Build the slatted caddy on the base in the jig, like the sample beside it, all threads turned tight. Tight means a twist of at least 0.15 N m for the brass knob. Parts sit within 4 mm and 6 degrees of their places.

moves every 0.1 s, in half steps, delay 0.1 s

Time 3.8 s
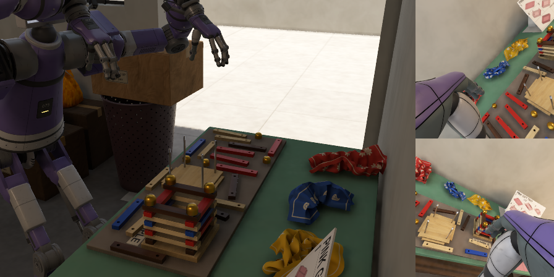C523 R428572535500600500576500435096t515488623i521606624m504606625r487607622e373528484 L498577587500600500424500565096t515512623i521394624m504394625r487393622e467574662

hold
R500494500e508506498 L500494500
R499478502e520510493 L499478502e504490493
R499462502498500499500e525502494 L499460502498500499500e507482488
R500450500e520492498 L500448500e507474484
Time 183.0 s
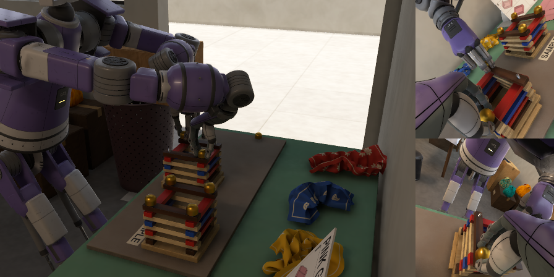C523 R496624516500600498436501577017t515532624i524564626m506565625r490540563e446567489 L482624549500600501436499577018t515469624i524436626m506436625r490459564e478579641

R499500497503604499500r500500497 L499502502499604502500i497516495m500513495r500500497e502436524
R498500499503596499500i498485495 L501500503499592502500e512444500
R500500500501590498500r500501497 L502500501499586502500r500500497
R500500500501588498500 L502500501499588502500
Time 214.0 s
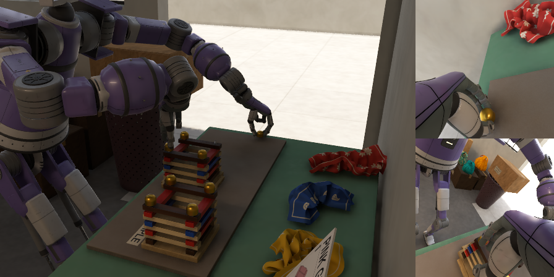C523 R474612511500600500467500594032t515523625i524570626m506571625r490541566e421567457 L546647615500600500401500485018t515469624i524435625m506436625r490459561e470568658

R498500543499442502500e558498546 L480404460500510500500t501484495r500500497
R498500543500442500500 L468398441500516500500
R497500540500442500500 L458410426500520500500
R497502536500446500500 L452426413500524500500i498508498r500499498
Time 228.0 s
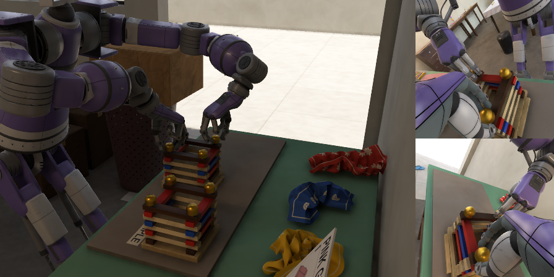C523 R472623525499600499584501554025t514527624i524567625m506568625r490543556e412559450 L506623540501600501585499553027t516474624i524432626m507432625r490458556e488564609

R503500499501426498500i500501500 L500500500497424501500r500501504
R503500499501428498500i500500501e514524508 L497500501499426502500r500501504
R501500498500426500500i500500501e520548514 L497498501497426501500
R500500500502428501500i499500500r500500502 L498500499497430501500t500501500e491460543
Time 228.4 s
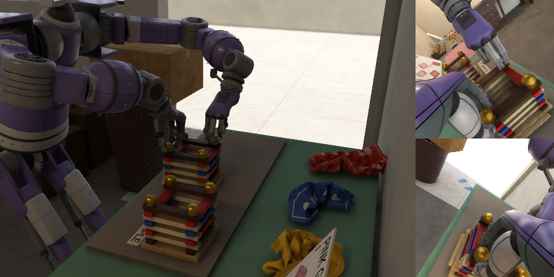C523 R473623525500600499543501590026t515526624i524568625m506568625r490541560e414558451 L506623540501600501543499590027t516474624i524432626m507432625r490459560e487562625

R499500502502428501500i500500499r500500503 L500500500499430502500r500501503
R500500500500430500500 L499500502500432500500r500501503
R500500500498434499500 L497498501500434500500r500500503
R502500501500434500500r500499502 L496498500499434502500r500500502e497494510
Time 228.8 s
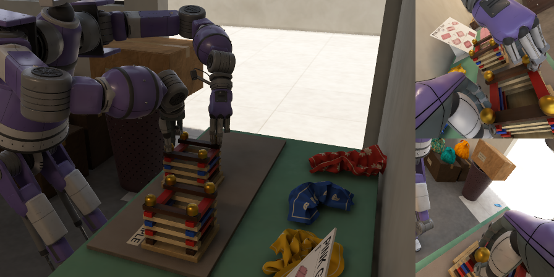C523 R473623525500600500486500599026t515526624i524568625m506568625r490541563e423566458 L505623540501600501487499599028t515475624i524432626m507432625r490460564e485551632

R502500501500434500500t500499500r500499502 L498500499499434502500e497534512
R502502501498432499500 L501502498500430500500r500500501e500554504
R502500501498416499500r500500501 L501500498501414498500
R500500500499408502500r500500501e559484565 L501498498499406497500
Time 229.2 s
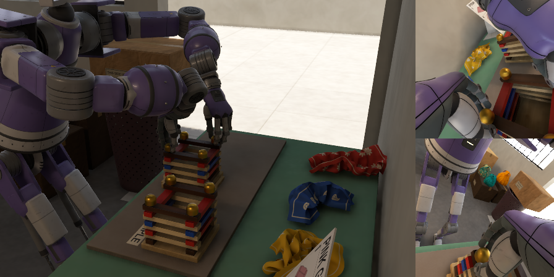C523 R473623525500600500446500584027t515526624i524568625m506568625r490540565e430566465 L505623540499600501447499585028t515475624i524432626m507432625r490460565e484557633

R500500500499436502500 L504496498497434498500
L503498499
hold
L498500499503500499500
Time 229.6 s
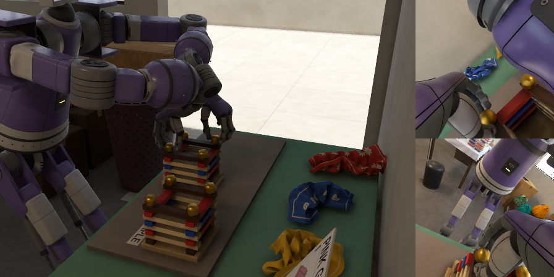C523 R473623525499600500415499552027t515525624i524568625m506568625r490540566e438564474 L505623540500600499415500552028t515475624i524432626m507432625r490460566e486561628

hold
L500502500500500500500
hold
L500500500
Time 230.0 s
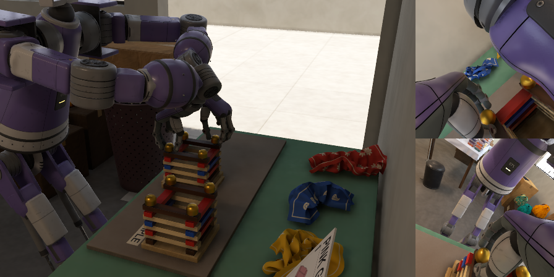C523 R473623525500600500415500552027t515525624i524568625m506568625r490540566e438564474 L505623540500600500415500552028t515475624i524432626m507432625r490460566e486561628

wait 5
Rt500505500i500496500m500495500 L498502499t500495500i499506500m500504500
R500502500i500491500 Lt500491500
Ri500496500m500495500 L500502500t500496500i500506499m500504500
R503502499501506498500i500501500m500500499 L500502500500508500500t499500500i500502499m500501500
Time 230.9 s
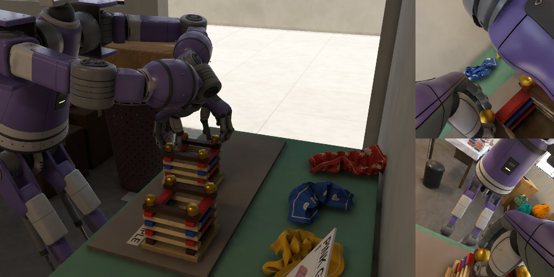C523 R473623525500600500415500553021t515528624i524564625m507565626r490540566e438564474 L505623540500600500415500552021t515471625i524436626m507434625r490460566e486561628

R503502499501542498500t501510498i499497499m500495498r500500499 L502502501502544501500t501491497i499506498m500505498r500500499
R501502498500580500500t502519494i498491497m499490496r500500497e454500445 L499502502502580501500t502480493i498510497m499509496r500500497
R498500499500590500500t503525490i498486495m499485494 L499500502500588500500t503474491i498514496m499512495e492466530
R498500499500578500500i498486495r500500497 L500500500499578502500t502476491r500500497e498450508
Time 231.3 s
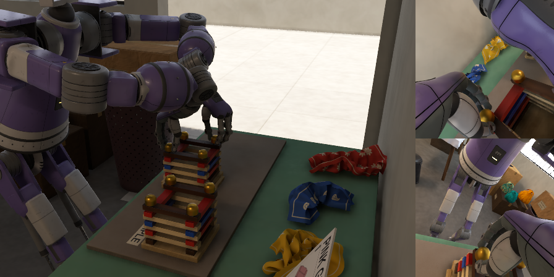C523 R473623525500600500434500575019t515531624i524565625m506565625r490540565e434565468 L505623540500600501434499575019t516470624i524436625m506436625r490460565e485560632

R498500499500570500500i498486495m500485494r500500497 L502498501499570502500i498515495m500512495r500500497
R498498499500566500500t504524491i497486496 L504498500498564499500e502490492
R500498500501568498500r500500497 L504498500498566499500t501476491r500500497
R498500499501568498500r500501497 L503498499500568500500r500499497
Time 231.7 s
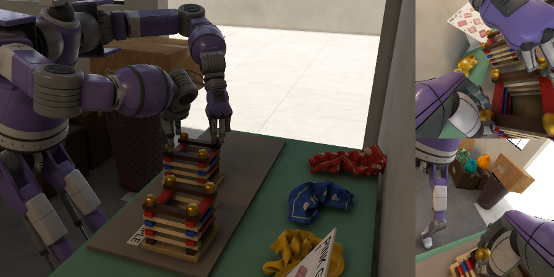C523 R473623525500600499482501598017t514531624i525563625m507564625r490540561e424564458 L505623540500600500482500598017t517469624i525438625m506436624r490460561e485553633

R498500499500568500500e461474472 L503498499500568500500
R499500497500570500500e470460480 L503498499500570500500
R499500497500574500500m499487494r500501498 L503498499500574500500t499476491r500499498
R498500499500572500500e485458491 L501498498500572500500
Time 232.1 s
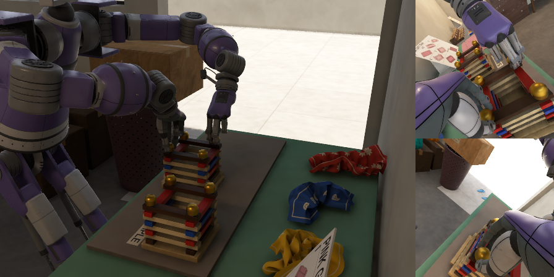C523 R473623525500600499539501592017t515531624i524563625m507564625r490541558e414557451 L505623540500600500539500592017t517469624i525437625m506437624r490459558e487562624

R498500499501570498500 L501498498500570500500
R497500501501568498500m499487495r500501499 L501498498500570500500
R497500501500570500500 L501498498501572498500e505502421
R499500502500582500500 L501498498501582498500
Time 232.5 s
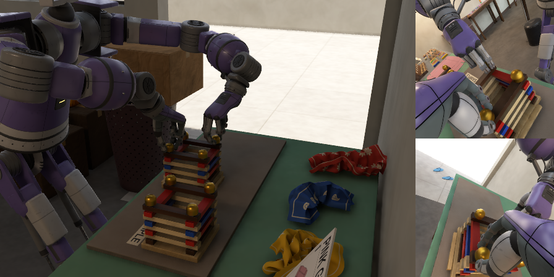C523 R472623525500600499575500566017t515531624i524563625m506564625r490542556e413554450 L505623540500600499575501566017t517469624i525438625m506436625r490458556e488564614

R500500500500594500500e534532520 L501498498501594498500
R500500500500602500500 L501498498503602499500
R502500501500610500500e576530557 L499498497503610499500e475490385
R502498501500610500500 L499498497503610499500
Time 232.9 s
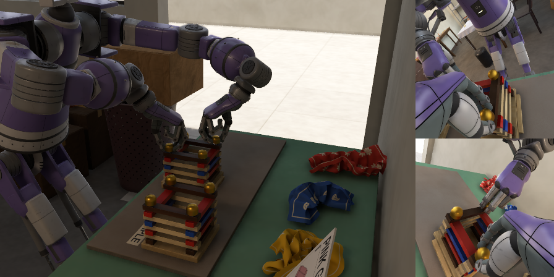C523 R472624525499600500600501505017t515531624i524563625m506563625r490543556e419561455 L506623539500600499600500505017t516469624i525438625m506436625r490458556e487565593

R501498503498610499500e580526580 L498498499501612498500
R499498502498574499500e554508558 L498498499503574499500
L498498499503530499500
R500498500
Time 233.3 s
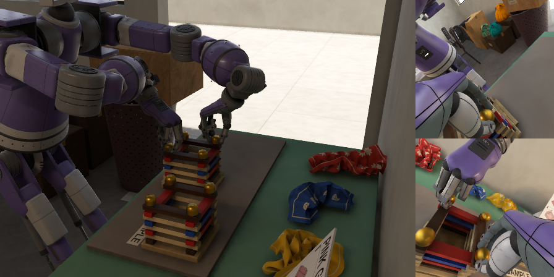C523 R472623526500600501579500438017t515531624i524563625m506563625r490543556e434566468 L506624539499600499579500439017t516469624i525438625m506436625r490458556e482562578

hold
Rt503522492i498489496m500490496 Lt499479492i497512496m500509496r500499499
Rt501509498i499495499m500496499 L500496500t500491498i499505499m500504499r500499500
R500496500500498500500t500499500i500501500m500501500 L498496499501498498500t500501500i500499500m500499500r500501500
R500496500500464500500t500499500 L500496500501464498500t500501500i500499500r500501501
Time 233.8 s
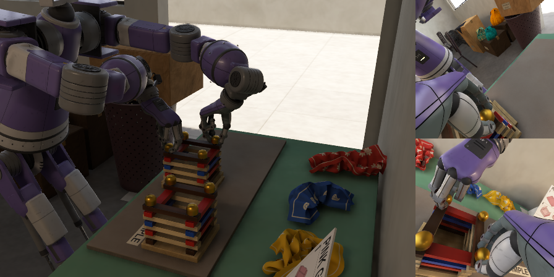C523 R473623526500600500578500437019t514530624i524563625m506564626r490543556e434566469 L506623539499600500577500437018t516470624i525437626m506436625r490457556e482562578

R500498500500420500500t500499500i500502500m500502500 L499496502501420498500t500501500i500499500m500498500
R498500499499396502500t500499500i500502500m500502500e426466428 L501500503500396500500t500502500i500499500m500498500e524506570
R498500496499388502500t500498500i500504500m500503500 L501500503499388502500t500503500i500498500m500498500
R498500499502386501500t500497500i500502500e423464442 L501500503499388502500i500497499e522502611
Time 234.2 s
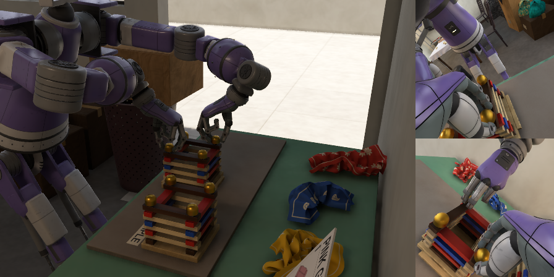C523 R473623525499600499599501490023t515527625i524566626m506566626r490543556e426562460 L506623539501600500599499490024t516472624i525435626m506433625r490458557e485564586

R498502499502390501500e444450462 L501500503500392500500i500498499m500500499
R499500497503404499500t500499500r500498505 L501500503500406500500i499498500r500501503
R501498498503426499500r500499505 L498500503499426502500t499500500m500500501r500501505
R501498498502436501500i500501500r500500506e506458506 L499500502497434501500m500499501r500501505e495494574
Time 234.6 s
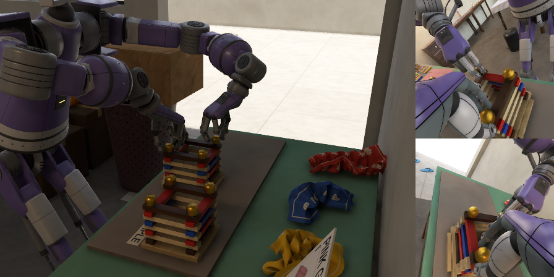C523 R472623525500600499580501560028t515525624i524567626m506568626r490541558e414552451 L506623539500600501581499559027t516474624i525432625m506433624r490459558e488564608

R503500499502440501500r500499506 L499500502497438501500r500501506
R504498498500438500500e506524501 L499500502500436500500
R500500500500436500500r500499503e505566499 L499502502500438500500r500500503
R498500499500432500500e510576503 L500500500500436500500
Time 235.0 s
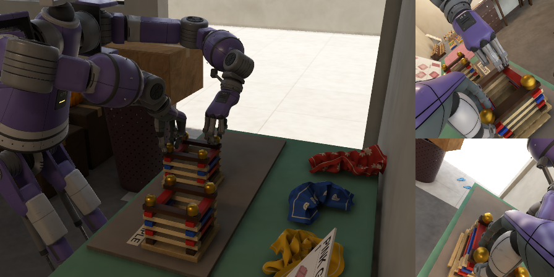C523 R473623525500600499546501589028t515525624i524568626m506568626r490540565e415549452 L505623540500600501545499590028t515474624i524431626m506432625r490460565e487562623

R500500500500434500500r500500501e520564514 L500500500500436500500r500500501e492460537
R500502500502434501500 L499502502500436500500
R502500501502434501500 L499498502498434499500
R502500501500434500500 L497500501499434502500
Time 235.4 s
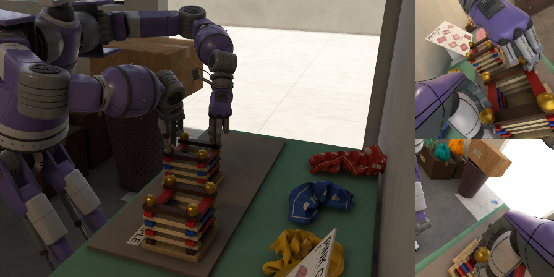C523 R473623525500600500493500600028t515525624i524568626m506568626r490540566e421564456 L505623540501600501493499600028t515474624i524431626m506432625r490460566e485552631

R502500501498436499500 L497500498499436502500e497486510
R500502500498436499500e543500537 L498500499500436500500e499526509
R500500500500436500500 L500500500500434500500e499550509
R502500501500420500500 L503500499500418500500e504552489
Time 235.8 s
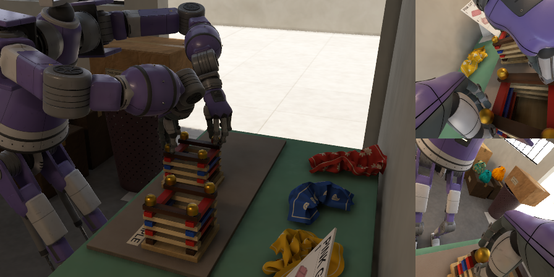C523 R473623525500600500452500588028t515525624i524568626m506568626r490540566e428565462 L505623540500600501453499588028t515474624i524431626m506432625r490460566e485552633

R502500501498406499500e558490567 L503498499498406499500
R502500501498434499500 L501498498499432497500
R502498501498474499500 L501498498499472497500
hold
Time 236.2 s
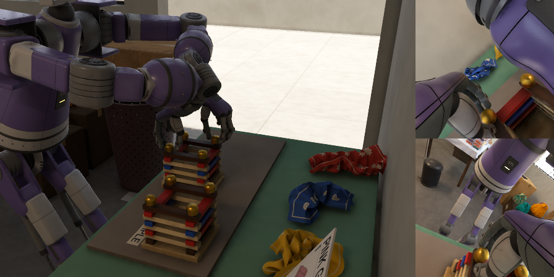C523 R473623525500600500415500553028t515525624i524568626m506568626r490540566e438564473 L505623540500600500415500553028t515474624i524431626m506432625r490460566e486560628

R501500498500500500500 L500500500500500500500
hold
R500500500
Rt500503500i500497500m500497500 Lt500498500i499503500m500503500
R500502500t500506500i500494500m500494500 L498502499t500495500i499506500m500505500
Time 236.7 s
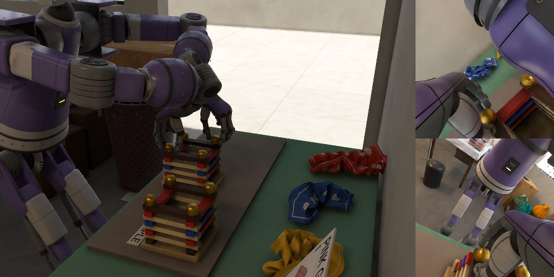C523 R473623525500600500415500552028t515525624i524568626m506568626r490540566e438564474 L505623540500600500415500552028t515474624i524431626m506432625r490460566e486560628

R500504500 L498504499i500506500m500505500
Rt500505500m500499500 L500504500502500501500t500496500i500501500m500505500
R501502498498504499500t501504499i499497499m500497498 L500502500502504501500i500504499m500502499
R501502498498540499500t502514496i498492498m500492497r500500498e481494473 L500502500502540501500t501487496i499508497m500507497r500500498
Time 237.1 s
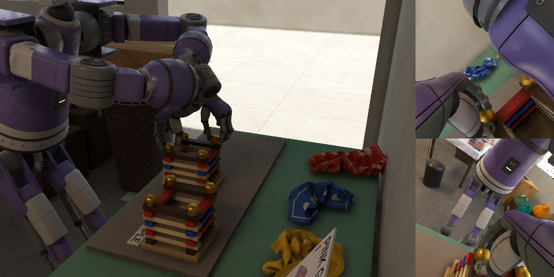C523 R473623525500600500415500552020t515529625i524565626m506565626r490540566e438564474 L505623540500600500415500552021t515471625i524435626m506435626r490460566e486560627

R499502497500580500500t503523492i498487496m500487495r500500497 L499504502502580501500t502478492i498513496m500511495r500500497e491480539
R499500497502588501500t503525490i498485495m499485494 L499502502499588502500t502475490i498515495m499513494e492458530
R498500499502578501500r500500497 L499500502499578502500r500500497e496450511
R498500499500568500500r500500497 L500500500499568502500r500500497e499464497
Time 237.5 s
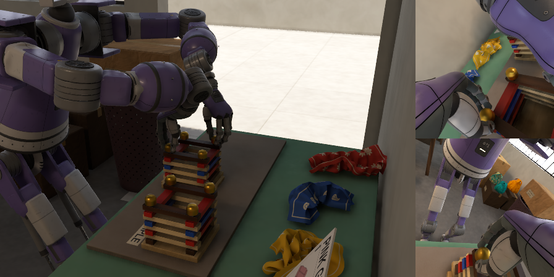C523 R473623525500600500445500584017t514531624i524564626m506564625r490540563e431563465 L505623540500600501446499584018t515468624i524436625m506436625r490460563e485556632

R498500499500566500500m500487494 L502500501500564500500
R498500499501568498500r500500497 L502500501498566499500t503477491r500500497
R498500499501568498500 L502500501500568500500
R500500500500568500500e460470469 L500498500500568500500r500499497
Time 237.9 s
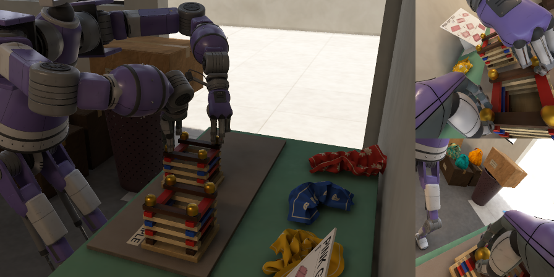C523 R473624525500600500491500600017t514531624i525563625m506563625r490540560e422562457 L505624540500600501491499600017t515468624i525436625m505437625r490460560e485553632

R500500500500568500500r500501498e475446483 L500498500500566500500
R500500500500566500500e483426490 L500498500500566500500
R498500499500564500500e491424499 L500498500500566500500m501511495r500499499
R498498499500562500500m500488495r500501498 L501498498498562499500
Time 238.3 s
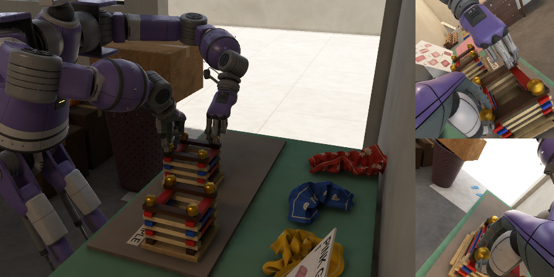C523 R473624525500600499540501592017t515531624i525563625m506563625r490541558e416552452 L505623540500600500539500592017t515468624i525436625m505437625r490459557e487560625

R497500501500558500500 L501498498500560500500
R497500501500558500500 L498498499501558498500i496515495r499499499e505502440
R497500501500562500500 L498498499501560498500
R499500502500572500500 L500500500501572498500
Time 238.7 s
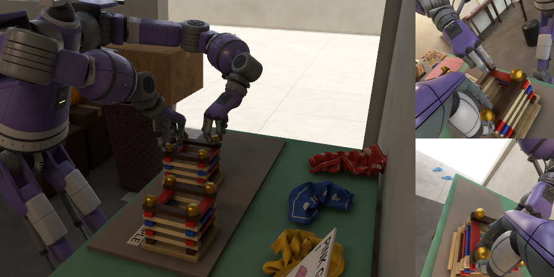C523 R472624525500600499575501566017t514531624i525563625m506563625r490542556e415546453 L505623540500600500576500565017t515469624i525436625m506437625r490458556e488563613

R499500502500590500500 L501500498501588498500
R499498502500604500500e549540531 L501500498500600500500e487494390
R501498503500610500500 L500500500500608500500
R501498503498610499500e581528567 L500498500501610498500
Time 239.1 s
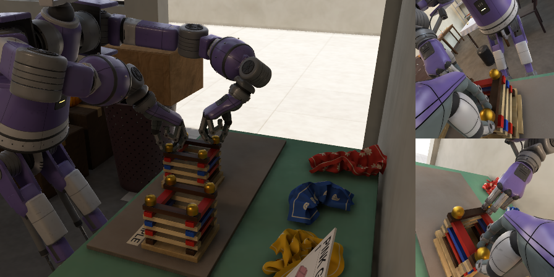C523 R472624525499600500600501509017t514531624i525563625m506563625r490542556e420555455 L505624539500600499600500509017t516469624i524436625m506437624r489457556e487564594

R502498501498612499500t505525490r500501500 L500498500501610498500
R502498501498586499500 L500498500501584498500
R499498502497538501500e526508530 L500498500501538498500
R499498502499510502500
